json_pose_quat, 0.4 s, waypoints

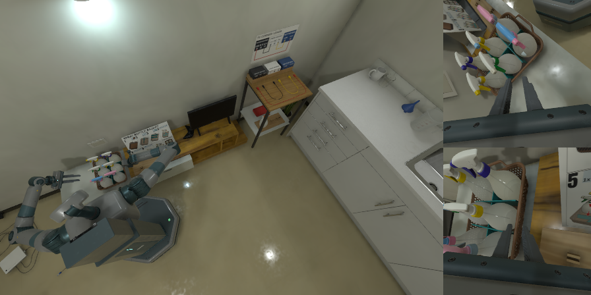R 531 -150 88, 42 47 -78, -17 -80 -57, 24. L 601 183 195, 3 -53 -85, -61 66 -44, 26. Base. Camera -425 -447 1708, 32 -30 -90, -61 -79 4
{"right": {"position": [0.531, -0.150, 0.088], "rotation": [0.280, -0.932, 0.147, -0.179], "gripper": 0.024}, "left": {"position": [0.601, 0.183, 0.195], "rotation": [0.076, 0.314, -0.908, 0.267], "gripper": 0.026}, "base": [0.000, 0.000, 0.000]}

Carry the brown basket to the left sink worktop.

{"right": {"position": [0.531, -0.151, 0.088]}, "left": {"position": [0.627, 0.183, 0.160], "rotation": [-0.005, 0.163, -0.942, 0.294]}}
